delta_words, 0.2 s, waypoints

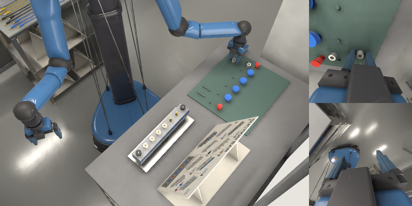R -500 1063 516, 0 100 0, -96 0 -27, 94. L 395 1183 1036, 0 100 0, -74 0 67, 33. Base. Camera 1207, -3 84 54, 100 4 0

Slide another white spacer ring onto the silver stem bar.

L right 0 close 18 B500500500
